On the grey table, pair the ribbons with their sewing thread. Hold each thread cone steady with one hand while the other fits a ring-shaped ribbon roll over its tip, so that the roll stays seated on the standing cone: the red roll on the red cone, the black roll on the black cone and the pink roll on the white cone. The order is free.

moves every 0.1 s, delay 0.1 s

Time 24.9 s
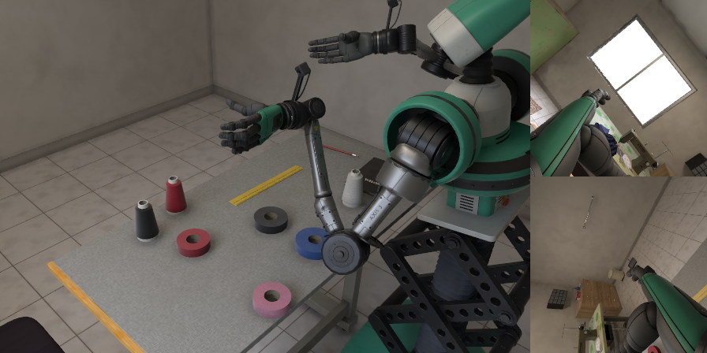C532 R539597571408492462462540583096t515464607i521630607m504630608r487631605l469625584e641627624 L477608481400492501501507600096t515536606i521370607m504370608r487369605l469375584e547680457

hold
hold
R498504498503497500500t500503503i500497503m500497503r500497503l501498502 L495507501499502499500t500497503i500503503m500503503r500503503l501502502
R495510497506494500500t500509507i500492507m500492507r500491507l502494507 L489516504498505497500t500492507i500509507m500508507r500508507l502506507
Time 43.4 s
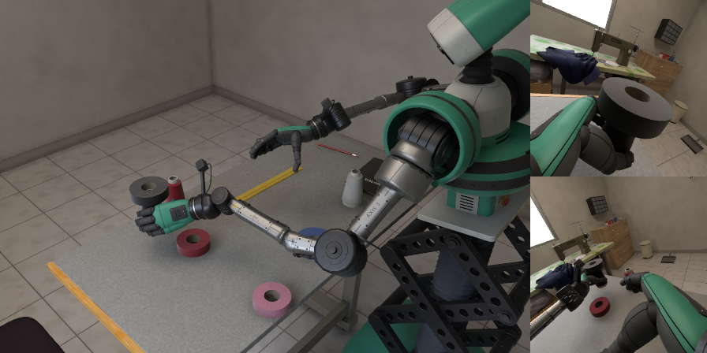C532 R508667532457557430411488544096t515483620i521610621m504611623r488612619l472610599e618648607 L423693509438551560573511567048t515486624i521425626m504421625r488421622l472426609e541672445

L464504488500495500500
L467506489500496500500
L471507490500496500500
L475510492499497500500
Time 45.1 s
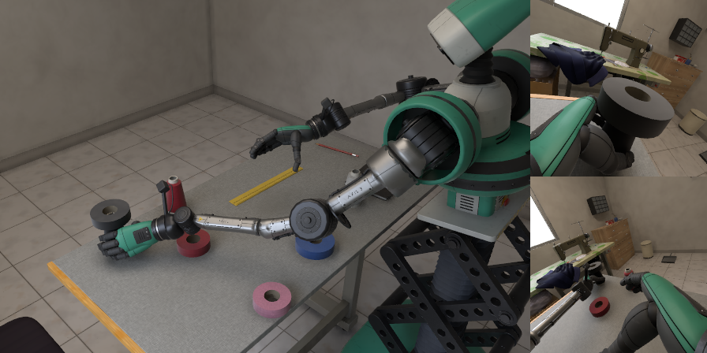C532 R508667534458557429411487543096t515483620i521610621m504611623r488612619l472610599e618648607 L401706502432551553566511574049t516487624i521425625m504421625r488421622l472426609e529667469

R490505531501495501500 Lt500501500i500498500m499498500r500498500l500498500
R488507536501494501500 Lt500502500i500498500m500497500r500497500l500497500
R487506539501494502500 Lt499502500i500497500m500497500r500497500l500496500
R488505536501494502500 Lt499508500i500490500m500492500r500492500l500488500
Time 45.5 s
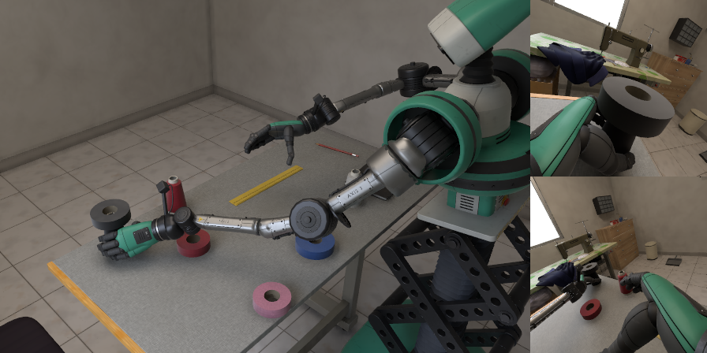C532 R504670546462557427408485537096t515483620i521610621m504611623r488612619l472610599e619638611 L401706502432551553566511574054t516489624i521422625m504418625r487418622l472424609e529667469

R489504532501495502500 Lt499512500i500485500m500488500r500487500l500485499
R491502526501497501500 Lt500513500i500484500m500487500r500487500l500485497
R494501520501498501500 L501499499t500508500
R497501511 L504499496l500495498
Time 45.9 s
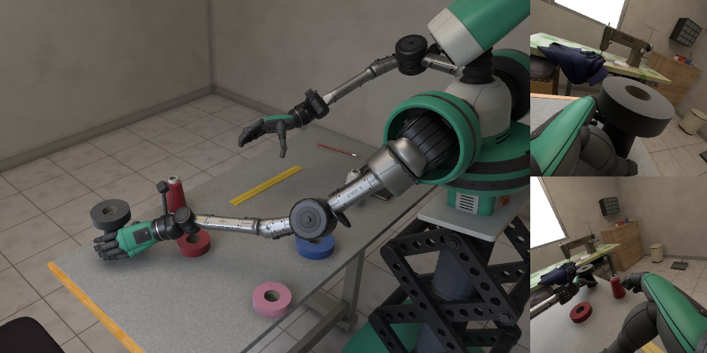C532 R500671559465556425407483531096t515483620i521610621m504611623r488612619l472610599e614618610 L401706502432551553566511574082t515502625i521405626m504405625r487404622l472407608e529667469

L509497492m500499500
L514496487e511508472
R501499499 L519495483e514507465
L524494480
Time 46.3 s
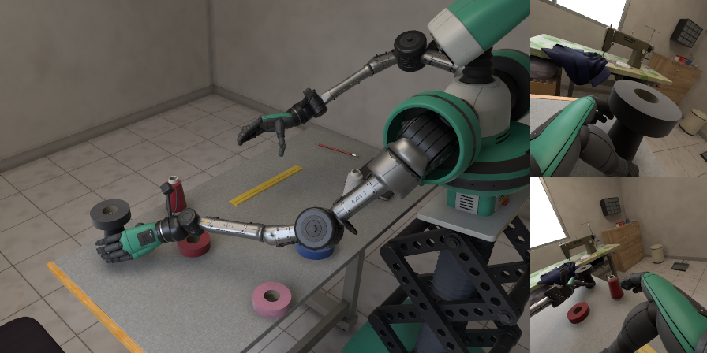C532 R499672561465557425406482530096t515483620i521610621m504611623r488612619l472610599e612615609 L405705498432551553566511574085t515504625i521403626m504403625r487403622l472403606e532670463

L529492479499501500500t500503500i500496500m500496500r500496500l500497498
L537490479498502500500t500508499i500491499m500491500r500493500l500493496
L543488481498503499500t500511497i500489497m500488498r500489498l500490494e528495448
L549485488498504499500r500491498e529491450
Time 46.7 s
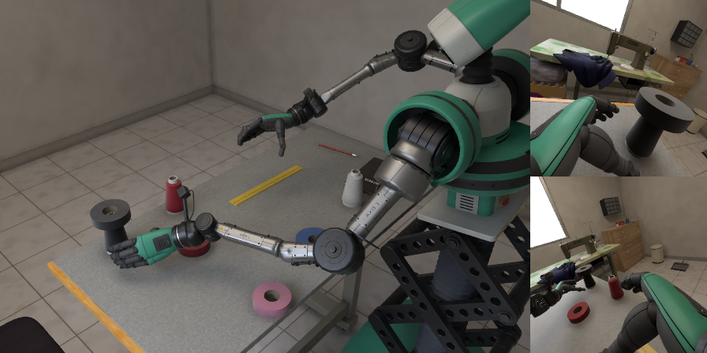C532 R499672561465557425406482530096t515483620i521610621m504611623r488612619l472610599e612615609 L418702489433552553567512573096t515509624i521396625m504397626r487398622l473401605e541672446

L552483496497504499500t500505498i500496498e530489457
L553483503497504499500t500502499l499494496e530491466
L553483508497504499500r500499500l499496498e528492472
L553485511497504499500l499496498e527494477
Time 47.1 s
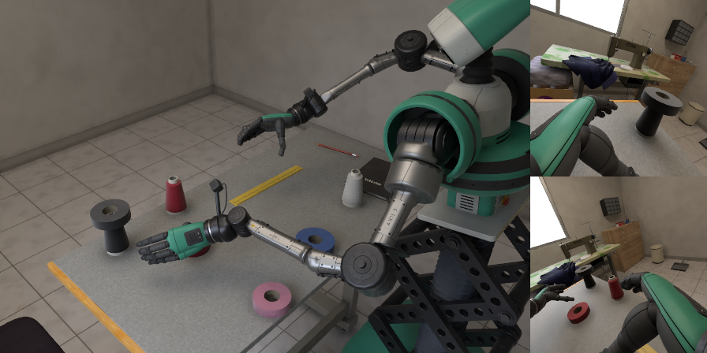C532 R499672561465557425406482530096t515483620i521610621m504611623r488612619l472610599e612615609 L439696488436556554571514569096t515516622i521391622m504390624r487390620l472394601e553668428

L551488512497503499500e526496483
L542497514497503499500l500501500e521501491
L530508515498503499500l500499499e514505499
L513517513498502499500e505507504
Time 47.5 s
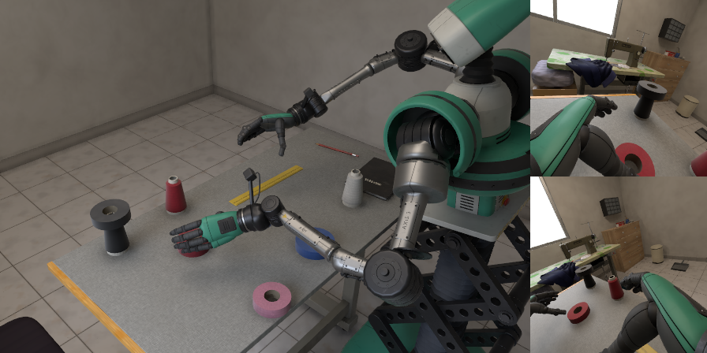C532 R499672561465557425406482530096t515483620i521610621m504611623r488612619l472610599e612615609 L458693493440559554574516566096t515516621i521391622m504390624r487390620l472394601e563666421

L501518509499502499500e499506507
L497513505e497504505
hold
hold
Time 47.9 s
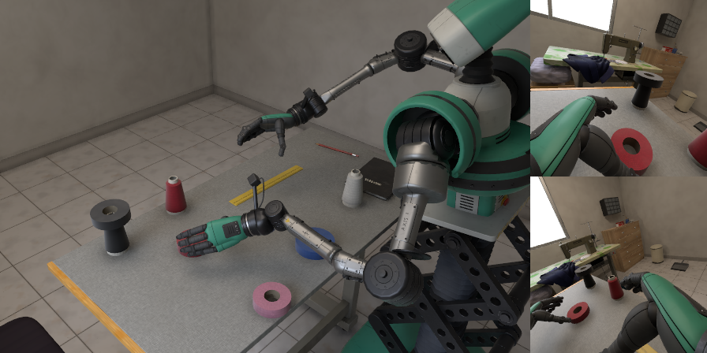C532 R499672561465557425406482530096t515483620i521610621m504611623r488612619l472610599e612615609 L459699497441560554575516564096t515516621i521391622m504390624r487390620l473394601e564669423

hold
L500499500
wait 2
L500499499
hold
L500499500
hold
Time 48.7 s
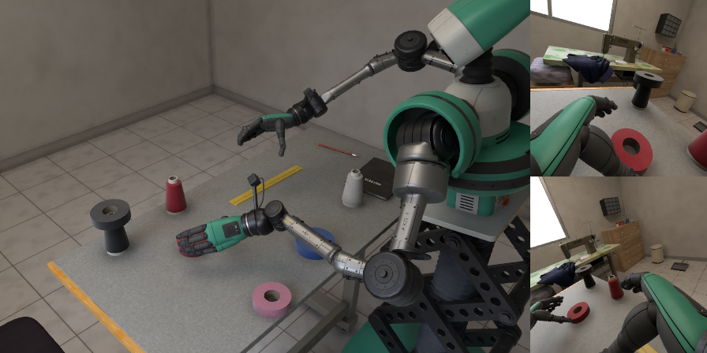C532 R499672561465557425406482530096t515483620i521610621m504611623r488612619l472610599e612615609 L459699497441560554575516564096t515516621i521391622m504390624r487390620l473394601e564669423

hold
L496504504
L492509509
L489513512
L489515512
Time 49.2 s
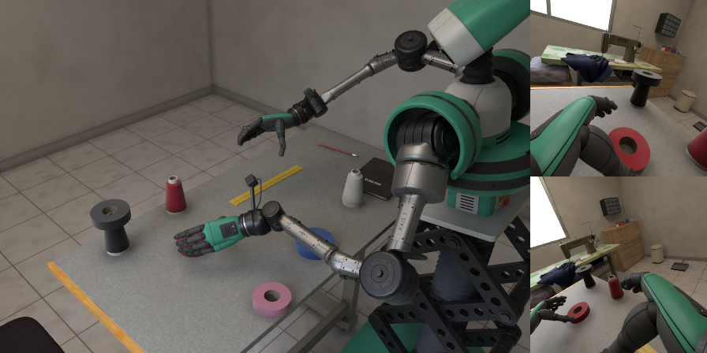C532 R499672561465557425406482530096t515483620i521610621m504611623r488612619l472610599e612615609 L457701499442560554576516564096t515516621i521391622m504390624r487390620l473394601e562670425

L490516511
L492516509t500497501i500502501m500502501r500502501l499501501e494508513
L494514506t500495501m500501500e495506510
L496511504t500498501m500502501r500502501l499500500e497504507
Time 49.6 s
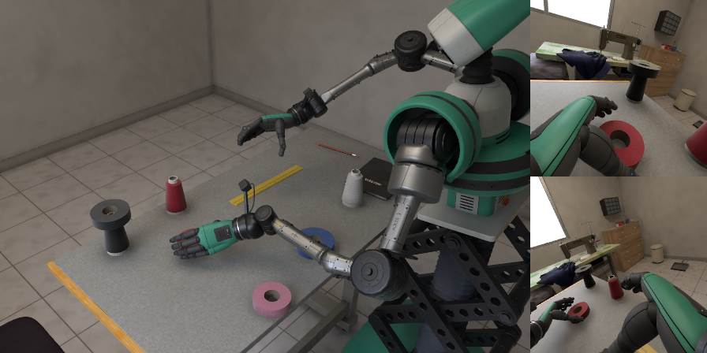C532 R499672561465557425406482530096t515483620i521610621m504611623r488612619l472610599e612615609 L453708503442560554575516564096t515515622i521392623m504391624r487391620l472395602e559674431

L498506503t500497501i500501500e499503505
Lt500493502i500503501m500502500e500501502
Lt500501500i500500501m500500501
Lt500499500m500501500r500505501l500502501
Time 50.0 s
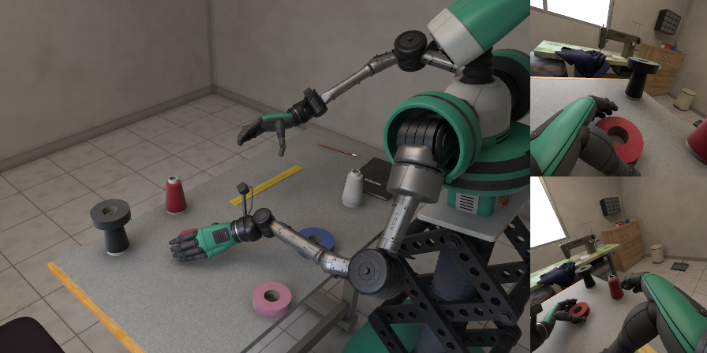C532 R499672561465557425406482530096t515483620i521610621m504611623r488612619l472610599e612615609 L452710504442560554576516564096t515509624i521394624m504393624r487392621l472396602e559675433

Lt500495501m500501501r500502501
Lt500491501i500505502m500507500r500507500l500506503
Lt500492501i500511502m500511501r500511500l500505502
Lt500495500m500512500r500511500l500505502
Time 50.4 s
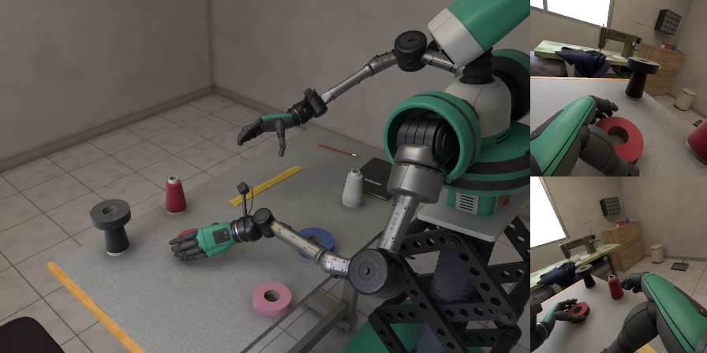C532 R499672561465557425406482530096t515483620i521610621m504611623r488612619l472610599e612615609 L452710504442560554575516564092t515504624i521396625m504397625r487398622l473403606e559675433

Lt500495500i500507500m500505500r500505500
Lt499500500i500503499m500499500r500499500
Lt500499500i500504499
Lt500491501i500501500m500503500r500501500l499497499
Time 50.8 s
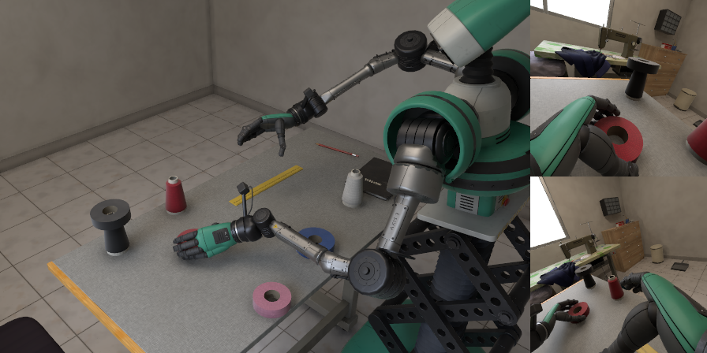C532 R499672561465557425406482530096t515483620i521610621m504611623r488612619l472610599e612615609 L452710504442560554575516564085t515503624i521406625m504401625r487404622l474410609e559675433

Lt501482501i500504501m500506500
Lt501476501i500507502m500508500r500503500
Lt500479500m500509500
Lt499480500i500506500m501512500r501505501l499500500
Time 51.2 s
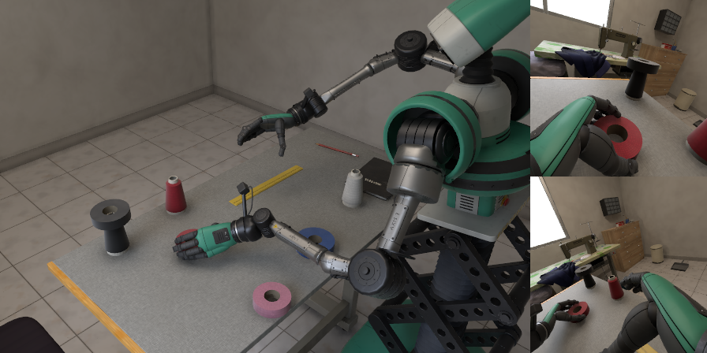C532 R499672561465557425406482530096t515483620i521610621m504611623r488612619l472610599e612615609 L452710504442560554575516564078t516498625i521410626m503400625r487403621l473408608e559675433

Lm501513500
hold
hold
L500493499
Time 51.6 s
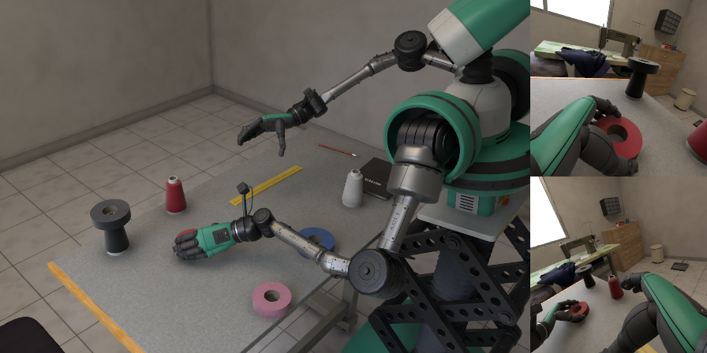C532 R499672561465557425406482530096t515483620i521610621m504611623r488612619l472610599e612615609 L452710504442560554575516564078t516498625i521411626m503400625r487403622l473410609e559675433

L501486500
L502477502500502501500t497480499m501512500
L506473505500504500500e494487488
L516475513500506500500e497488487
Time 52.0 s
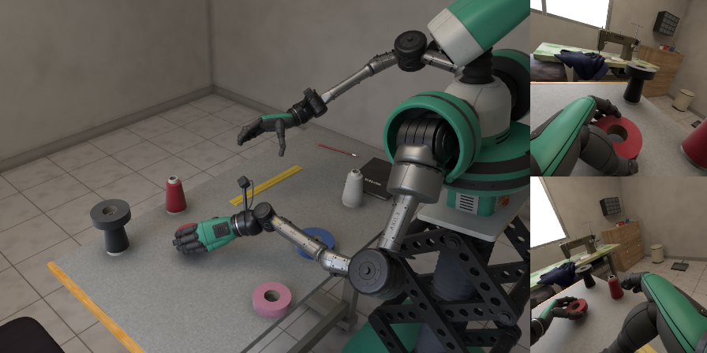C532 R499672561465557425406482530096t515483620i521610621m504611623r488612619l472610599e612615609 L453704505442560555576516562078t515499625i521411626m504401625r487403622l473410609e558674432

L527480522500508500500t499481500i499504500m501511500r501504500e501493491
L536489529500508500500t499483500e505499495
L538492532500509500500t499484500i499503500m501510500
L538497531500509500500t499485501i500502501
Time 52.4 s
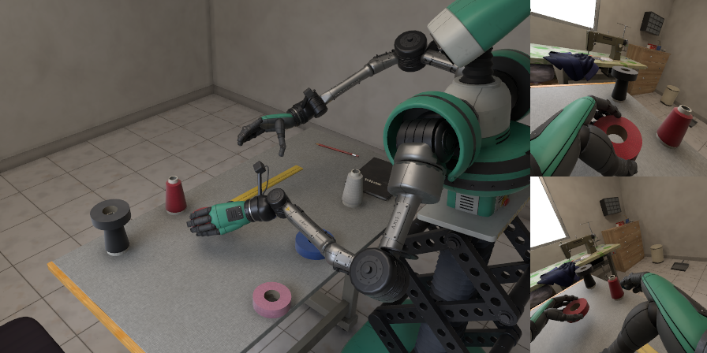C532 R499672561465557425406482530096t515483620i521610621m504611623r488612619l472610599e612615609 L465697514448560561582516554078t515499624i521411626m504401625r488403621l473410609e558671428

L536499530500509500500t499486501e506505502
L534501528500508500500i500501500r500504501e505505503
L531502526500507500500t499482500i499503500r500505501e504505504
L528504523500507500500t500479500i499504500m501511501e505506505
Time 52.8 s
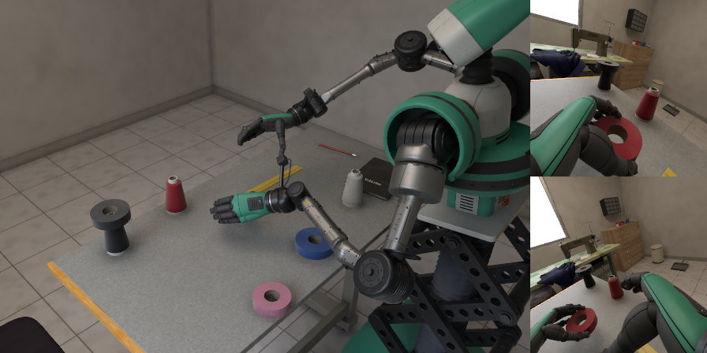C532 R499672561465557425406482530096t515483620i521610621m504611623r488612619l472610599e612615609 L479697526455560566588517544078t515500625i521412626m504401625r488403622l473410609e561673429

L525506521500506500500r500504500e505506505
L521510517500506500500
L517513514501505500500
L511518508501504499500
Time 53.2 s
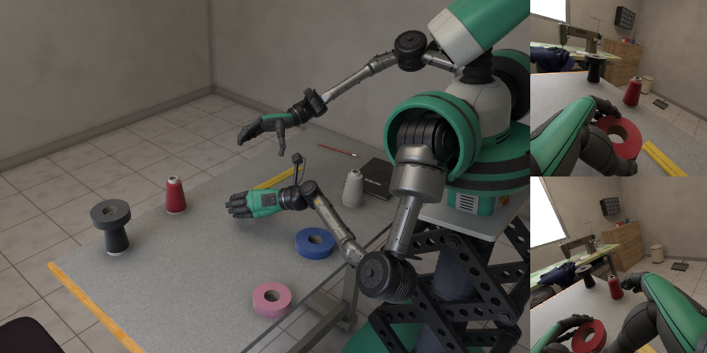C532 R499672561465557425406482530096t515483620i521610621m504611623r488612619l472610599e612615609 L489700534461560569591517537078t515499625i521411626m504401625r487403621l473410609e563675431

L506519504500503499500
L502517501r501505501
L501515501500501500500
L500511500e501501501
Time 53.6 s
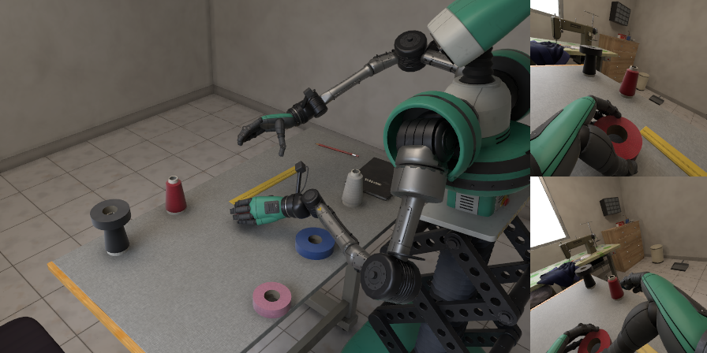C532 R499672561465557425406482530096t515483620i521610621m504611623r488612619l472610599e612615609 L491707536464561571593516534078t515499625i521411626m504401625r487403622l473410609e565677432

L500507500
L500503499
hold
L500500500
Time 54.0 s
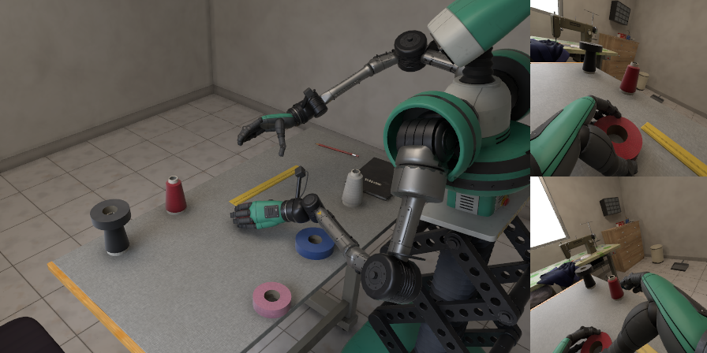C532 R499672561465557425406482530096t515483620i521610621m504611623r488612619l472610599e612615609 L491710536464560571593516534078t515499625i521411626m504401625r487403622l473410609e566678433

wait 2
Lt500490500i500502500m500506500r500502500l500499500
Lt500501500i500499500m500501500r500501500l500501500
Lm500499500r500499500l500499500
Lt500501500i500498500m500498500r500498500l500498499
Lt500501500i500497500m500497500r500497500l500497499
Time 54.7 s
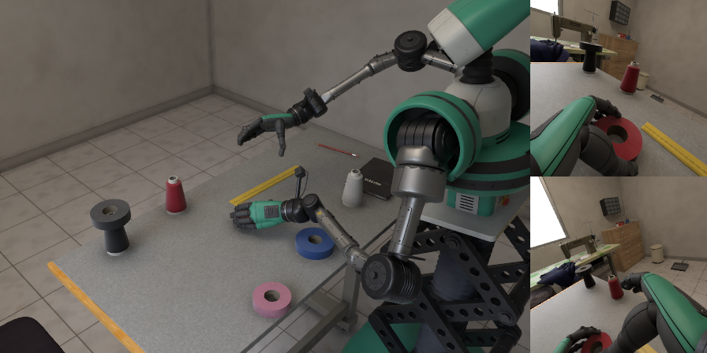C532 R499672561465557425406482530096t515483620i521610621m504611623r488612619l472610599e612615609 L491710536464560571593516534081t515502624i521411626m504400625r487402622l473409609e566678433

Lt500502500i500496500m500497500r500497500l500497499
Lt500509499i500491500m500492498r500493500l500491496
Lt500511499i500486498m500492498r500491499l499488494
Li500489497m500495498r500494499
Li500494498m500500501
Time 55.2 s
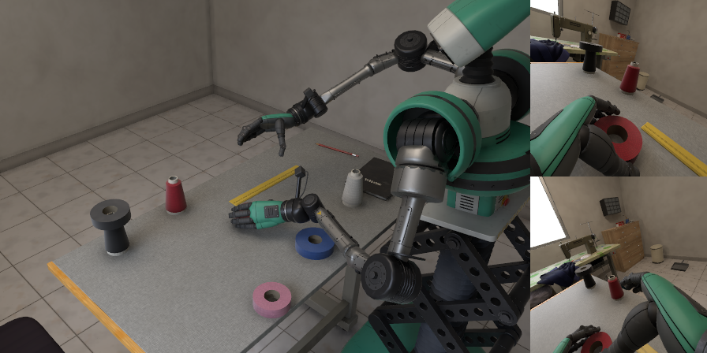C532 R499672561465557425406482530096t515483620i521610621m504611623r488612619l472610599e612615609 L491710536464560571593516534096t515509624i521400626m504392624r487394622l473400605e566678433

Li500497499
Lm500502501
hold
hold
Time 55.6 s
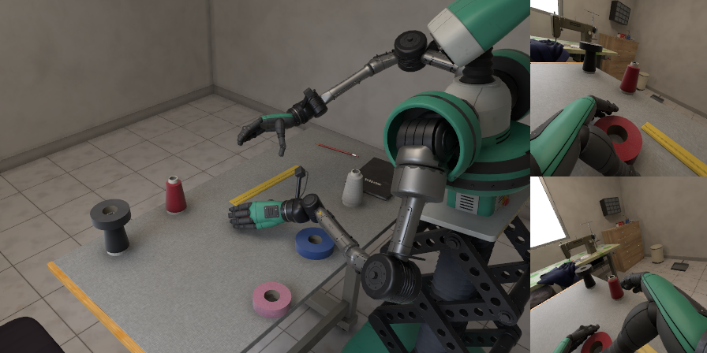C532 R499672561465557425406482530096t515483620i521610621m504611623r488612619l472610599e612615609 L491710536464560571593516534096t515513622i521394624m504392625r487392621l472395602e566678433

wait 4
R500503498t500501500r500498501l500498501 L501496499
R498510493t500506502i500498501m500498500 L501490498
R497520488t500501500i499500500m500499500 L499481496
R496528483t500505502i499497501m500498501 L496474494501499500500
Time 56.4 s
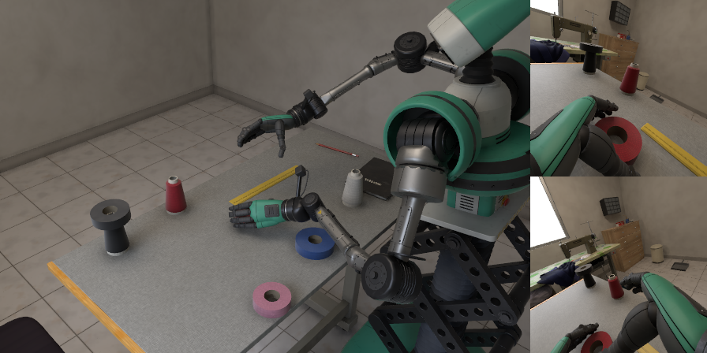C532 R499673560465557425406482530096t515484620i521610622m504611623r488611619l472608600e612617609 L492709536464560571593516534096t515513622i521393624m504393625r487392621l472395602e566677432

R495534480t500511503i500494502m500497501 L486473494501498500500e487491494
R494537477t500514503i500493502m500496501 L471479494502497500500e482493501
R494537477t500495499i500502500m500501500 L456486496503496501500t500496502i500505502m500505501r500505501l500504502e479497508
R494535479i500505499 L447493496504494501500t500491502m500510501r500510501e479501514
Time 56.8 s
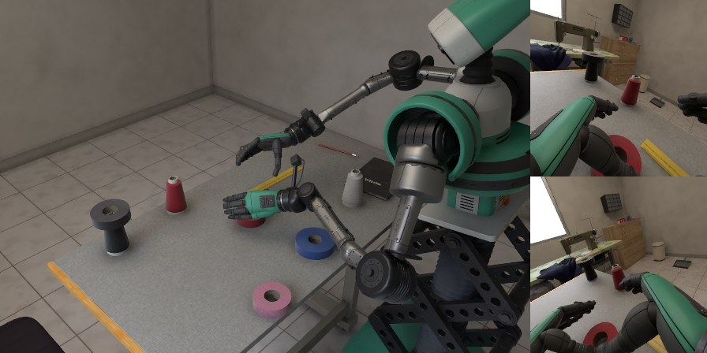C532 R497686552465557425406482530096t515495623i521604623m504607623r488610620l472608600e609631605 L486699534462559571592516536096t515513622i521393624m504393625r487392621l472395602e561674430

R495529483 L443496496505494501500r500507501l500504502
R496521487500500500500 L442498497505494501500t500495501i500505500r500505500l500502501
R498513491 L445500497504494501500t500497500
R499506496 L451501498503494500500t500501501i500501500e481501523
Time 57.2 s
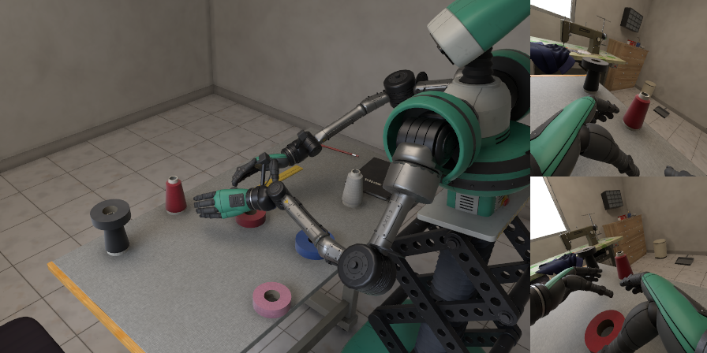C532 R495698544466557425406482530096t515485621i521609622m504610623r488610620l472608600e606642598 L463697532456554572589514544089t515505624i521400626m504402626r487401622l473403606e553675437

R500502500 L459501498503495500500t500496501i500500501m500502500e483500519
L468500498t500501499i500501500m501500500
L480501499501498500500t500498500i500502500
Lt500492501i500505500m500502500
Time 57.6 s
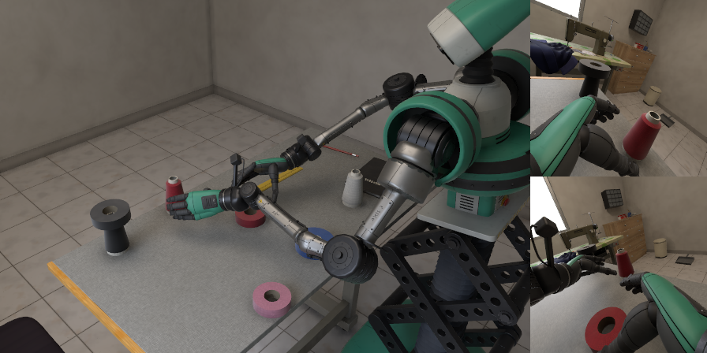C532 R495700543466557425406483530096t515484621i521609622m504610623r488610620l472608600e606643597 L445697531452551571586512550085t515503626i521402626m504403626r487402622l473404606e546675445

L499500500t500483502i500509501m500505500
Lt500501500i500499500m499500500
Lt500508498i500496499m500498500
hold
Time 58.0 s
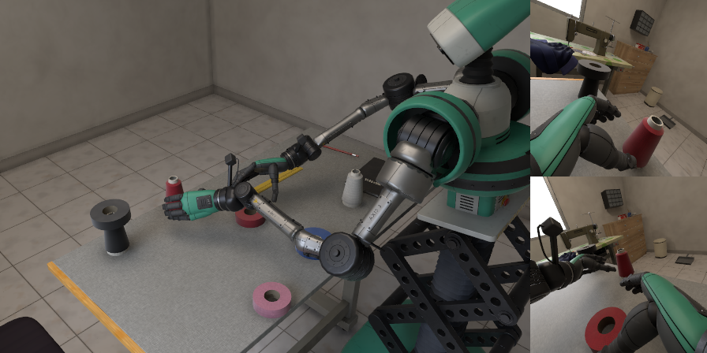C532 R495700543466557425406482530096t515484621i521609622m504610623r488610620l472608600e606643597 L443697531451551571585512551070t515492627i521408627m504406626r487402622l473404606e545675446

hold
R499504494 L496506506
R497508488 L492511513
R496513484 L489515520
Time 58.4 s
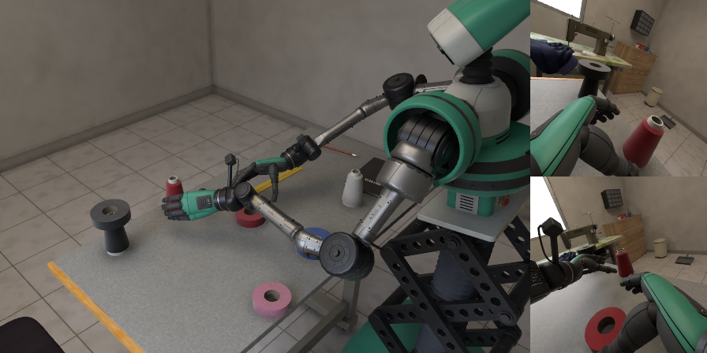C532 R495700543465557425406482530096t515484621i521609622m504610623r488610620l472608600e606644597 L443697532451551571585512551085t515504624i521403625m504403626r487402622l473404606e545676447

R495515485 L488515521
R496516487 L487513522
R496516489t500502501i500497501m500498501r500498501l500498502 L488510521500499501500t500498500i500502500m500502500r500503500l499500500
R497514491t500504501m500499500e498511485 L490507518t500495501m500501500e494499524
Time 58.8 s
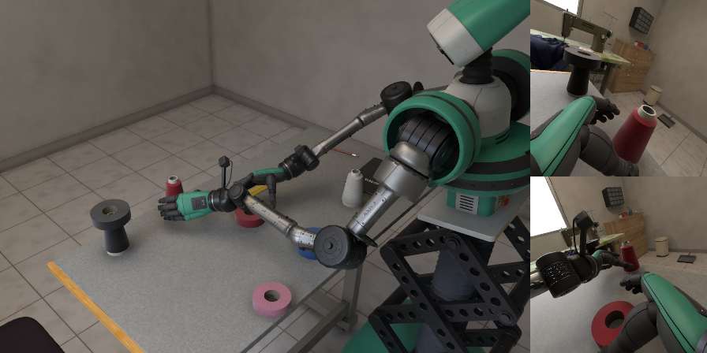C532 R493706537466557425406483530096t515484621i521609622m504610623r488610620l472608600e604648590 L438704540451551571585512551086t515504624i521403625m504403626r487402622l473404606e543678459

R498511493t500502501i500498501m500499501e499510488 L492505514t500498500m500502500r500502500
Rt500504501i500499501e500506494 L495501507t500495501i500502501l500499500
R500502499t500509502i500496501m500498500 L499501503t500501500i500501500
Rt500499500i500499500m500499500 Li500500499
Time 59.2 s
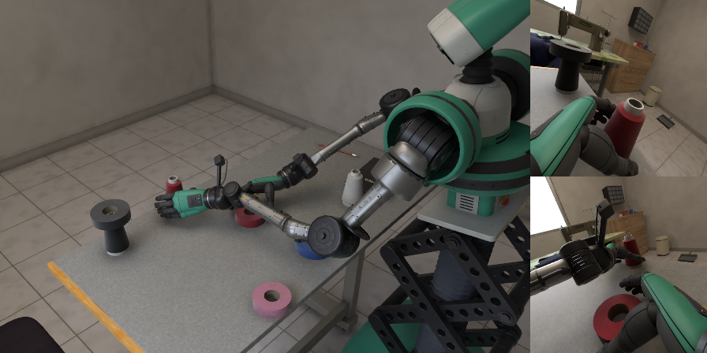C532 R492711534466557425406482530096t515487622i521607624m504609624r488608621l472606601e603652586 L434706546450551570585512551080t515500625i521405626m504405626r487405622l472405607e541678467

Rt499500500i500499500m500499500r500494501l500496502 Lt500501499i500500499m500502499r500503500l500502501
Rt500506501i500495501m500500501r500499501l500498501 Lt500494499i500505500m500508500r500508500l500507502
Rt500510501i500492501m500494501r500494501l500495503 Lt500490499i500511500m500512500r500512500l500509502
Rt500509501i500492501m500489501r500491500l500495503 Lt500488500i500513500m500512500r500512500l500510501
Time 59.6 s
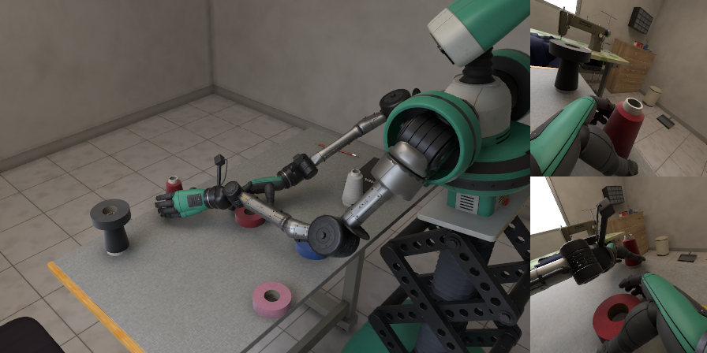C532 R492711534466557425406482530096t515491623i521604624m504607624r488605621l472603603e603652585 L434706546450551570585513551076t515499624i521407625m504408625r487408622l472407608e541678467

Rt499500500i500494500m500489500r500488500 Lt500488500i500512500m500512500r500512500l500507500
Rt500503500i500498500m500499500l500494503 Lt500497500i500501500m500501500r500505500l500505500
Rt500513501i500495501m500500501 Lt500492500i500502500m500501500r500503500l500504500
Rt500523501i500492502m500499501 Lt501484498i500505500m500502499
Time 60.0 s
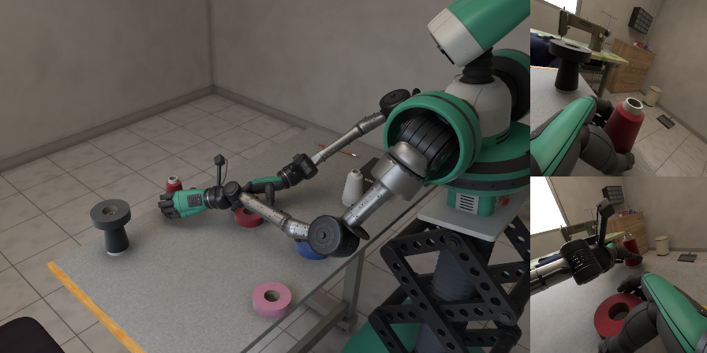C532 R492711534466557425406482530085t515497624i521594625m504599625r488595622l472597606e603652586 L434706546450551570585513551054t515489624i521421625m504420626r487421622l472418609e541678467

Rt500523500i500490501m500495500r500497500 Lt501480497i500508499m500504499r500503499
Rt500519500m500492500 Lm500505499
Rt499516500i500496500m500489501r501493501 Lt500480497i500511499m500509499l500504500
Rt498517500m501488501r501491501l500499500 Lm500510499
